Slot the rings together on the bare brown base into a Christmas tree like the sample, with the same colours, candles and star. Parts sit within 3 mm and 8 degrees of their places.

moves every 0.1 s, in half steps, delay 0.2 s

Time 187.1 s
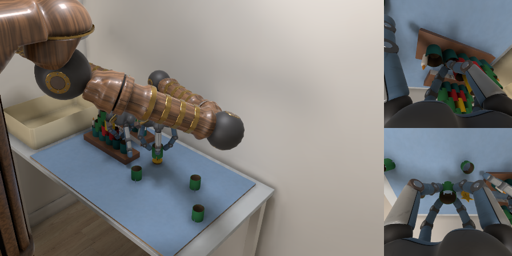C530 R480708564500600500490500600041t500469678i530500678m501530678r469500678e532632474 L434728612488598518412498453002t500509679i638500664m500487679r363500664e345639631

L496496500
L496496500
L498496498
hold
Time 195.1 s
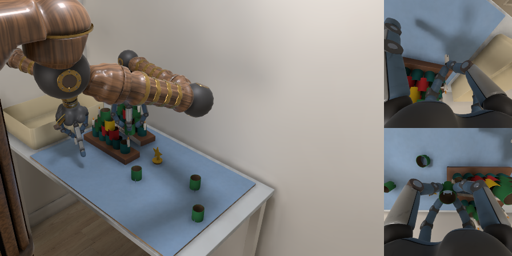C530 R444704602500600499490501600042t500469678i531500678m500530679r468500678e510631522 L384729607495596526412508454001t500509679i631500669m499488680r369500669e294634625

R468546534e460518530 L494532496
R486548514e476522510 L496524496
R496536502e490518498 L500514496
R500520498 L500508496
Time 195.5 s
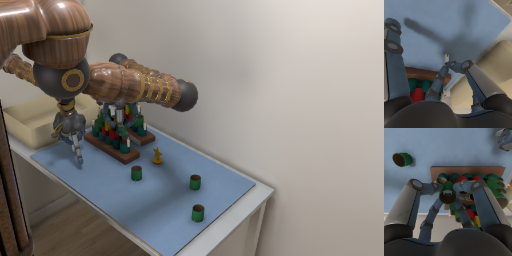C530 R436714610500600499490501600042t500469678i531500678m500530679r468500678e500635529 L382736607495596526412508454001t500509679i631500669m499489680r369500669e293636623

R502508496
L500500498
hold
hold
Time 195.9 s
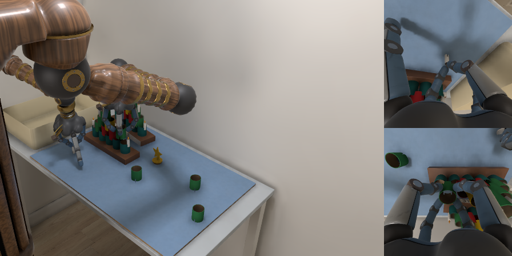C530 R436717611500600500490500600042t500469678i531500678m500530679r468500678e500636529 L382738606495596526412508454001t500509679i631500669m499489680r369500669e293637623

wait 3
L502498496
R502498496
hold
L500498498502500500500
hold
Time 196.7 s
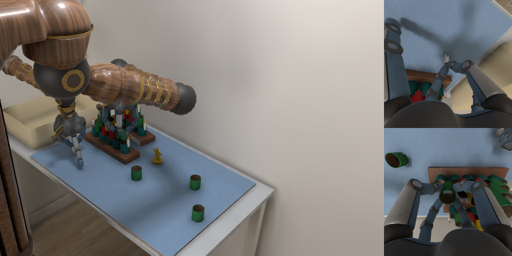C530 R436717610500600500490500600042t500469678i531500678m500530679r468500678e500636529 L382738606495596526412508454001t500509679i631500669m499489680r369500669e293637623

hold
hold
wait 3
R500506498 L498502498498500498500m499505497
R498512498 L498506498498500496500
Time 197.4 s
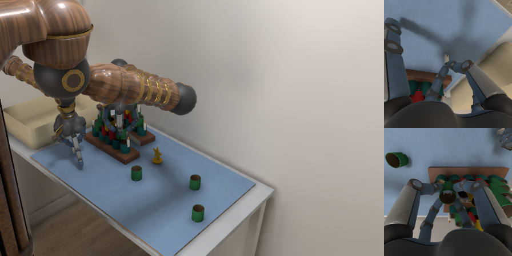C530 R436717610500600500490500600042t500469678i531500678m500530679r468500678e500636529 L382738606495596527412509454001t500509679i631500669m499489680r369500669e294637623

R498516498502500500500 L498508498498500496500
R500516498 L498506498498500496500
R502514496
R502512498t500501500m500498499r502500500 L500502498t500498499m500504498
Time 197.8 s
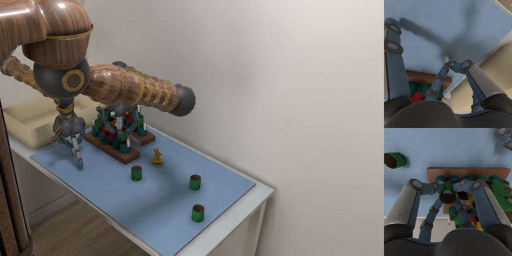C530 R436720611500600500490500600042t500469678i531500678m500530679r468500678e499638528 L382739606498597525412510453001t500509679i631500669m498489679r369500669e291637622

R500512498i499500500m500499500r501500500 Lt500499499m500501499
R500510498t500499500i501500500m500501500r499500500 Lt500501500m500499500
R500508498i502500500m500501500 Lt500502500m500499500
R500504496t500498500i502500500m500502500r498500500 Lt500502500m500499500
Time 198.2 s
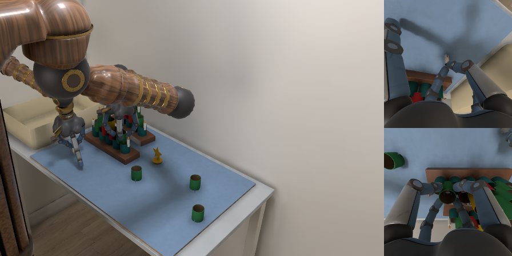C530 R436723611500600500490500600043t500468678i531500679m500531679r468500678e499640528 L382740606498597525412511453002t500509679i631500669m498487680r369500669e290637622

Rt500497500i503500500m500503500r497500500 Lt500503500m500498500
R500496498 Lt500506500i503500498m501495500r497500498
R500484498t500498500i503500500m500504500r498500500 Lt500507500i508500494r492500494
R502470496i503500500m500504500r498500500e506482506 Li511500492r489500492
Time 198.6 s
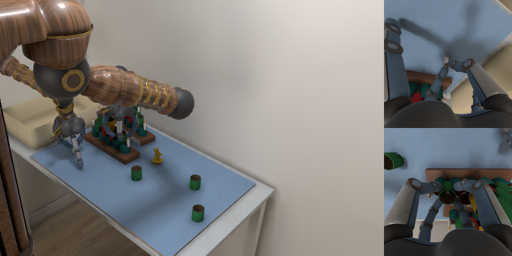C530 R436724610500600500490500600048t500465678i534500678m500533679r466500678e499640528 L382740606498597525412511453007t500512679i632500669m498486679r368500669e291637622

R512448490500496500500t500499500e518474500 Lt500502500i510500492m501498499r490500492
R526434482500488500500e530468492 L500496496r494500495
R544444470500478500500e544468476 L500490496i504500497r496500497
R562462458498470500500t500499500i501500500r499500500e552472460 L500482498
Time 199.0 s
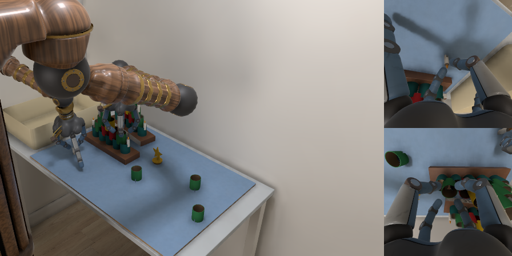C530 R438716610500600501488499599054t500464678i537500678m500537679r463500678e501637528 L382740606499597525412511453017t500518679i643500660m499482679r357500660e291637622

R574482453498468500500e552480450 L502470498
R578494453498468500500e550484444 L502458498500502500500
R578504451498466500500e548486440 L500446498494508502500i502500498
R578508451500466500500e546486438 L500438500490516504500i502500498
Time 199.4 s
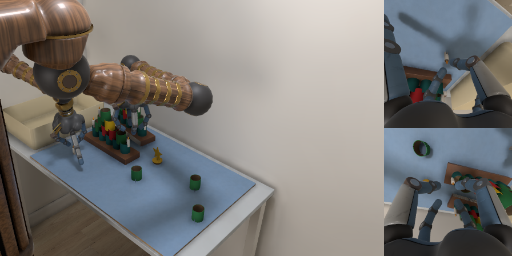C530 R452709601500600501466499594055t500463678i537500679m500537679r463500678e512631519 L382735606499597525412511454017t500518679i644500659m500481678r354500658e290635622

R580512449500468500500e542488436 L500434500486522504500
R580514449498468500500e538488436 L500430500484522504500
R580518449498468500500e534488436 L500426500484522502500i503500497
R580520449498468500500e530488438 L500426502484524502500
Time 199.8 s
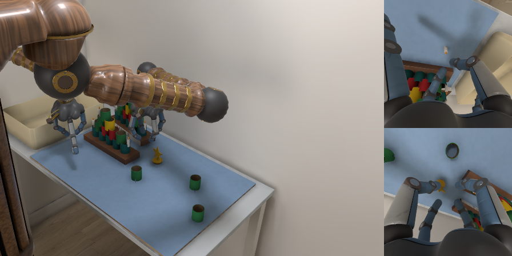C530 R471712589500600501440499580055t500463678i538500679m500537679r463500678e525627500 L382719606499599515406504466017t500518679i644500660m500481678r354500658e288620628

R580520449500470500500e528488436 L500432502486522502500
R580522449500470500500e524488438 L502440500488518502500
R580524451500468500500e520490442 L500454500490514500500
R580526451500468498500e518488446 L500466500492512500500
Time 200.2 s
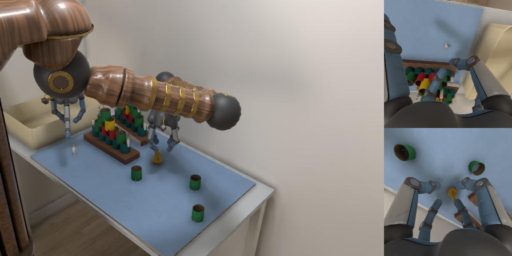C530 R487716579499600500425499566055t500463678i538500679m500537679r463500678e531625489 L382706607500600506402501481017t500518679i644500660m500481678r354500658e286608630

R576528451500468498500e516488448 L500478498494508500500
R574526453500468500500e512490450 L500488498
R572528455500468500500e510490456 L498494498
R568530456500468498500
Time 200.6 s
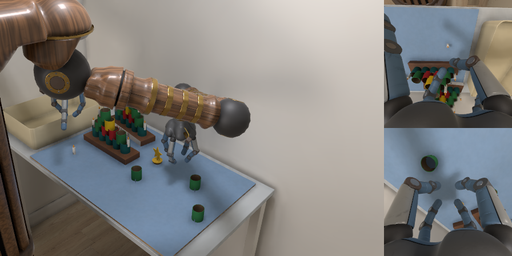C530 R506723568499600500409499542055t500463678i538500679m500537679r462500678e536622472 L382699607500600500401500488017t500518679i644500660m500481678r354500658e285601630

R556528462500474498500
R542526472500480500500
R526522482500488500500
R510518490
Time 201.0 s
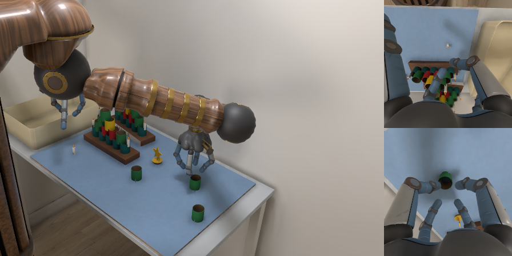C530 R518729560500600500403500525055t500463678i538500679m500537679r463500678e537621465 L382699607500600500401500488017t500518679i644500660m500481678r354500658e284601630

hold
R500500498
hold
hold
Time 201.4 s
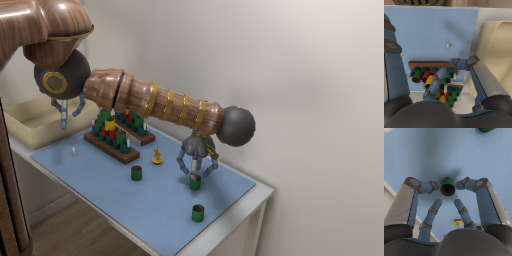C530 R521732559500600500402500521055t500463678i538500679m500537679r463500678e537622463 L382699607500600500401500488017t500518679i644500660m500481678r354500658e284601630

hold
hold
hold
R498500500 L498500500
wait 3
Lt500504502i502500498m500496502r502500501
Lt500526508i493500505m500474508r510500508
Lt500555508i480500513m500441508r522500514
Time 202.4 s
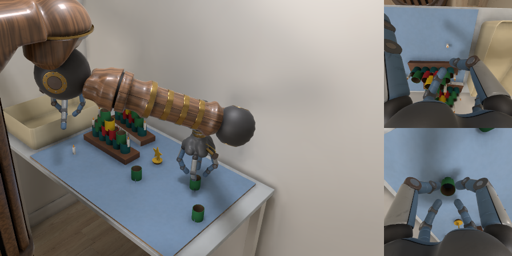C530 R521732559500600500402500521055t500463678i538500679m500537679r463500678e537622464 L382699607500600500401500488018t500519679i644500660m500481678r354500658e284601630

Lt500573500i473500515m500430502r529500517
Lt500561492i483500508m500436492r525500513
Lt500535491i487500504
Lt500514495
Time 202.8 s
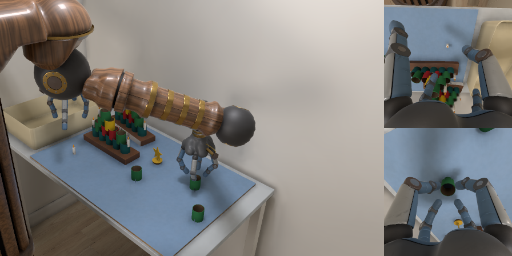C530 R521732559500600500402500521055t500463678i538500679m500537679r463500678e537622464 L382699607500600500401500488149t500587686i618500677m500418687r380500674e284601630

hold
hold
hold
R498510498500496500500 Lt500496500i498500500m500502500r502500500
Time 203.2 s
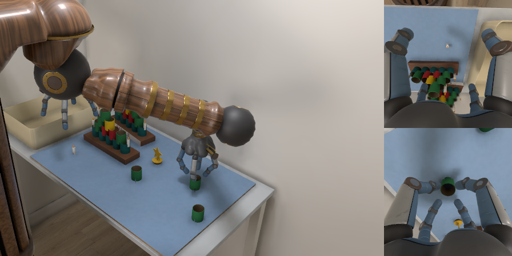C530 R521732559500600500402500521055t500463678i538500679m500537679r463500678e537622464 L382699607500600500401500488195t500609679i610500679m500391679r389500679e284601630

R498522498500494500500 Lt500489500i492500500m500507500r508500500
R500526498 Lt500488500i488500500m500512500r512500500
R500526498t500502500i498500500m500497500r502500500 Lt500491500i489500500m500512500r512500500
R498524498t500504500i496500500m500495500r504500500 Lt500494500i489500500m500511500r511500500
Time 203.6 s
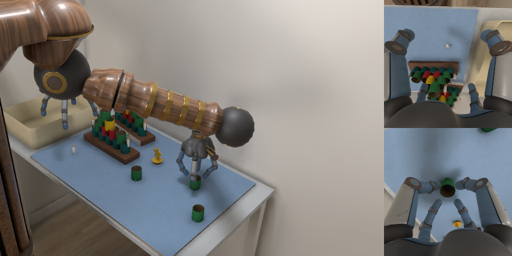C530 R521736559500600500402500519055t500463678i538500679m500537679r463500678e536624464 L382699607500600500401500488185t500602679i604500679m500396679r396500679e284601630

R498520498i496500500m500495500e496508512 L500500496t500495500i489500500m500511500r511500500
R500514498t500504500i496500500m500496500r504500500 L500506496t500495500i489500500m500511500r511500500
R500506498t500499500i499500500m500498499r501500500 L498512498t500494500i489500500m500511500r511500500
Rt500503499i495500498m500494498r505500498 L498520498t500493500i489500500m500512500r511500500
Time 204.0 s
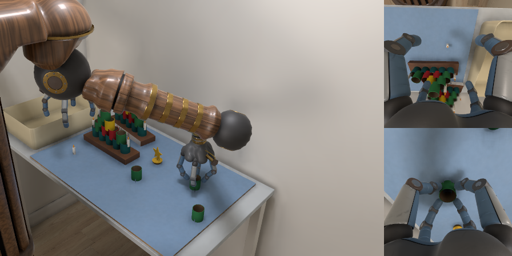C530 R521741559500600500402500519047t500467678i534500679m500533679r466500678e535626465 L382699607500600500401500488161t500592679i589500679m500412679r411500679e285601630

Rt500505498i493500497m500492497r507500497 L500526498t500492500i489500500m500512500r512500500
L500532498t500491500i489500500m500512500r512500500
Rt500504499 L500538498t500491500i488500500m500512500r512500500e510520502
R500486500 L500542498t500491500i488500500m500512500r512500500
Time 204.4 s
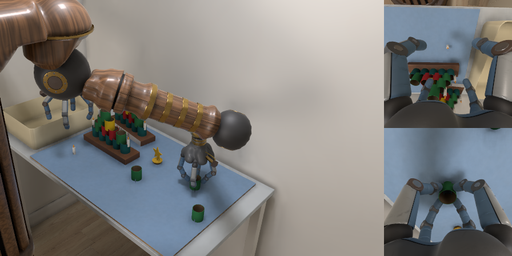C530 R521741559500600500402500519042t500468678i531500678m501530678r469500678e535626465 L382705607500600500401500488137t500583679i576500679m500426679r425500679e285605630

R496466500 L498546498t500491500i488500500m500512500r512500500
R486440506500504500500 L498546498t500490500i488500500m500512500r512500500
R472422514500512500500 L500544498t500488500i488500500m500512500r512500500
R454424526500520500500e506472526 L500544496t500488500i487500500m500513500r512500500
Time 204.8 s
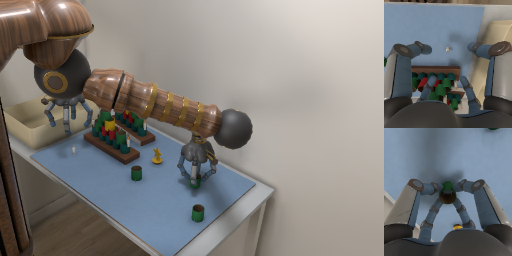C530 R520736559500600500402500519041t500469678i531500677m501529678r469500677e536623465 L382715607500600500401500488111t500571679i561500679m500441679r440500679e286611629

R438436538498528500500 L500540498500502500500t500488500i487500500m500513500r513500500
R426450545498532500500 L498534500t500488500i487500500m500513500r513500500
R422458547500534500500 L500530500t500487500i487500500m500513500r513500500
R418466545500532500500e484510566 L498526498t500487500i487500500m500513500r513500500
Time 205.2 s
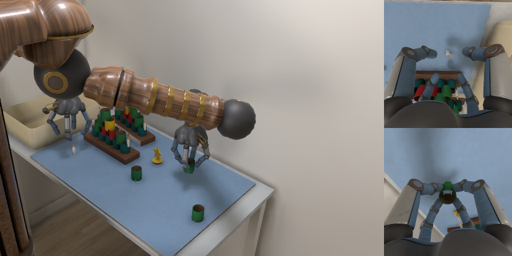C530 R509721566500600500407500536041t500469678i531500677m501529678r469500677e537619472 L382724607500600500401500489080t500555679i546500679m500456679r455500679e288617628

R418470545500532502500e482508570 L498522496t500487500i487500500m500513500r513500500
R418472549500532502500 L500516496t500487499i488500499m500507499r512500499
R416476549500532500500 L500512498t500487500i493500499m500506499r507500499
R416478549500532500500 L500508498t500488500i496500499r504500499
